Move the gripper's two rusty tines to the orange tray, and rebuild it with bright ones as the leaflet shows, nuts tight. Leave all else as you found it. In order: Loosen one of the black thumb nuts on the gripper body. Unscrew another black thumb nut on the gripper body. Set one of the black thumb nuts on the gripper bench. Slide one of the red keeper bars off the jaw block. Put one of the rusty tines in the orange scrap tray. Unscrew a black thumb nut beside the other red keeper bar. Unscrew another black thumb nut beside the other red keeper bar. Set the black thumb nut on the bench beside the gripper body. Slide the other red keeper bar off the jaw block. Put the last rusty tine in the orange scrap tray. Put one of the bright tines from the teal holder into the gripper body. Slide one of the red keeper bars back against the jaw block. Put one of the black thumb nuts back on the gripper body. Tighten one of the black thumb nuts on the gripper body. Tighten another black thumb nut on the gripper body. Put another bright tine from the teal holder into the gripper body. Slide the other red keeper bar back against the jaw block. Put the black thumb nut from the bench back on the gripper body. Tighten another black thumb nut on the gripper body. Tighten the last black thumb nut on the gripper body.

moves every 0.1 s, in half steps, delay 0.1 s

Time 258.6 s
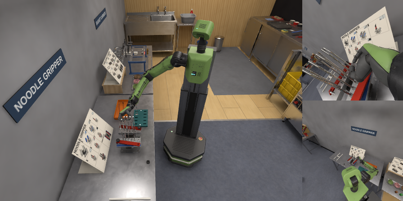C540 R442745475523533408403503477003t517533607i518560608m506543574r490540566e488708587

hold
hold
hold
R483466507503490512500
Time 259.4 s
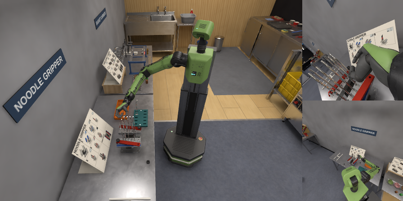C540 R435730479530543415409485460003t517533607i518560608m506543574r490540566e476688589

R448380510523462547500
R447378506529464548500
R450380502530468547500
R456390496530472543500
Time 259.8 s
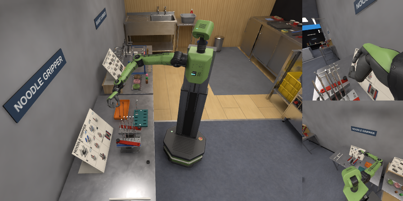C540 R424706482532568434431468435003t517533607i518560608m506543574r490540566e466655583

R463404492528478535500
R472428489521484524500
R482452490515490517500
R491478496
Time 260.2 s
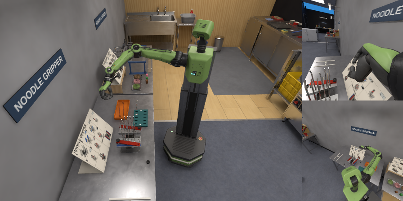C540 R417690481523584451449468420003t517533607i518560608m506543574r490540566e466638572

R496490500502500503500
hold
hold
hold
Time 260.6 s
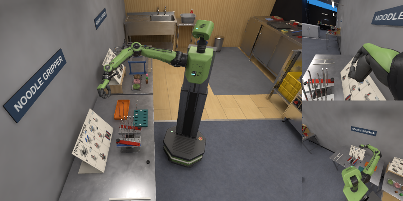C540 R416687481521586453451468419003t517533607i518560608m506543574r490540566e466636572

hold
hold
R500500500
hold
hold
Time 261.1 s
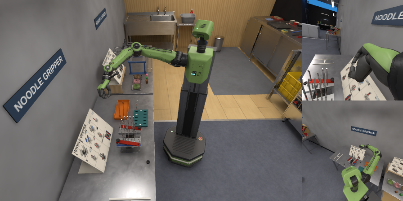C540 R416688481521586453450468419003t517533607i518560608m506543574r490540566e466636572

R500502500
R500508500e500510500
R500518500e500520500
R500528500e500530500
R500536500e500538500
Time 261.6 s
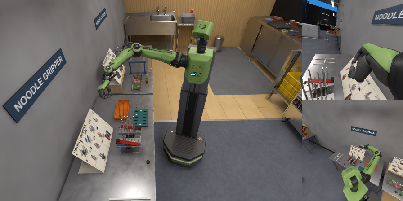C540 R416691481521586453451468419003t517533607i518560608m506543574r490540566e466640572

R500546500e500544500
R502554499e499550503
R502558499e499552503
R499554498e499550503
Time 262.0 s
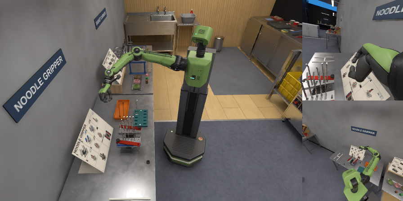C540 R416700481521586453450468419003t517533607i518560608m506543574r490540566e466650572

R499548498e500548500
R499546498e500546500
R499546498e500548500
R499546498e500548500
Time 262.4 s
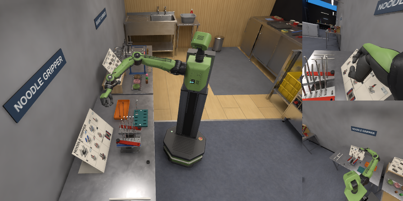C540 R416712481521586453450468419003t517533607i518560608m506543574r490540566e466660572

R499548498e500548500
R500548500e500548500
R500548500e500548500
R499546498e500548500
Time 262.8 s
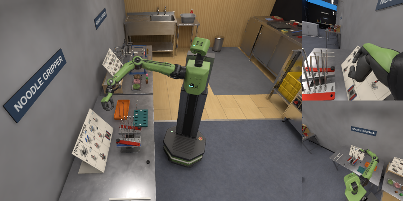C540 R416722481521586453450468419003t517533607i518560608m506543574r490540566e466670572

R499550498e500548500
R499550498e500548500
R500548500e500548500
R499546498e500548500
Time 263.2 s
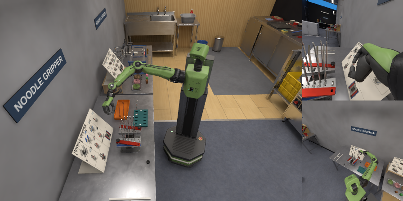C540 R416732481521586453450468419003t517533607i518560608m506543574r490540566e466680572

R499546498e500548500
R501548497e500548500
R502548499e500548500
R500550500e500548500
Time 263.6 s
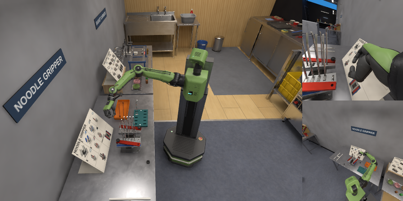C540 R416742481521586453450468419003t517533607i518560608m506543574r490540566e466689572

R500546500e500548500
R499540498e500544500
R499530498e501536497
R500520500e500524500
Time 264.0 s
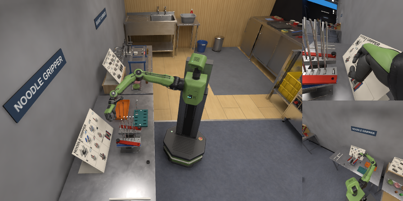C540 R416750481521586453450468419003t517533607i518560608m506543574r490540566e466699572

Re502510499
hold
hold
R521510497515484502500t500494500i499506500
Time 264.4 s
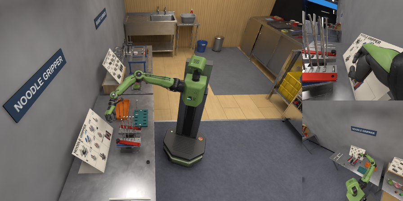C540 R416751481522586453451468419003t517533607i518560608m506543574r490540566e466700572

R543520493533468504500t499488501i498511500
R557522490543460505500i499510500
R556522488541460503500t499494500
R543516491533468501500t500499499
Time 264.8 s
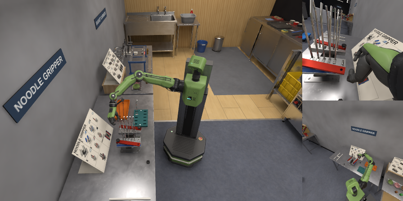C540 R427756480527595486476493403020t516522607i517571608m506543574r490540566e468691559

R529512494523478500500t500500499
R515506498
R504502500504496500500
hold
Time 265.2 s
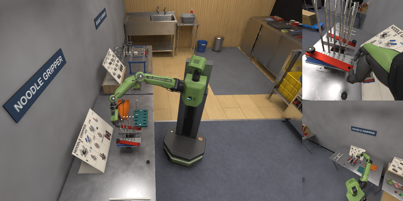C540 R430757480528596495483500402020t517522607i517571608m506543574r490540566e469689552

R500500500
hold
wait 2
R500512500499498503500
R500524500499498505500
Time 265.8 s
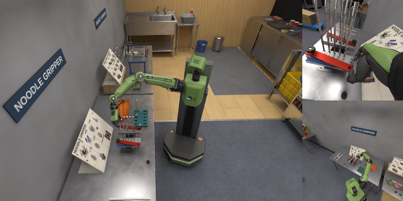C540 R430757480528596495483500401020t517522607i517571608m506543574r490540566e469689552

R500532500500498507500
R500530500501500506500
R502526499500500504500
R502522499500500504500
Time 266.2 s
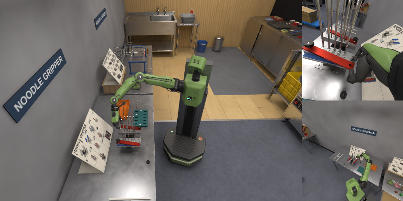C540 R430764480523597496484500401020t517522607i517571608m506543574r490540566e469691552

hold
R500504500
hold
Ri500501500
Rt500504500i500496500
Rt501505500
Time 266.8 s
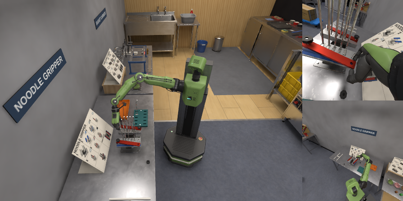C540 R430766480522597496484499401020t517522607i517571607m506543574r490540566e469691552

Ri501495500
Ri501495501
Rt500498500i500499500
Rt500502498i501496498m500500499r500501499
Rt500507496i501493496m500500497r500500497
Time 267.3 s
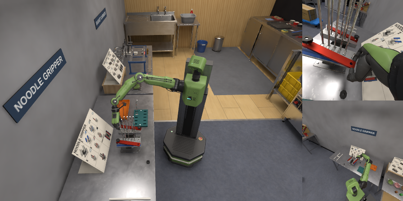C540 R430765480522597496484499401015t517525607i517566608m506543574r490540566e469691552

Rt500509496i501492496
Rt500504499i500496499m500500497r500500497
R500490500499500498500m500500497r500500497
R500482500500500496500m500500497r500500497
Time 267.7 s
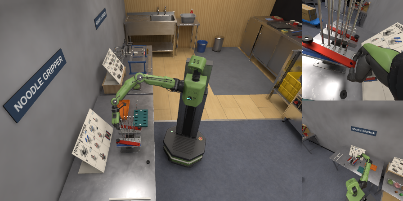C540 R430766480522597496484500401013t517527606i517566607m506543570r490540563e469691552

R500476500500500496500t500507498i501492498m500500497r500500497
R502474499500500496500i501492497m500500497r500500497
R503474498500500496500t501508497i502491497m500500497
R503476498500500496500t501509497i502490496m500500497r500501498
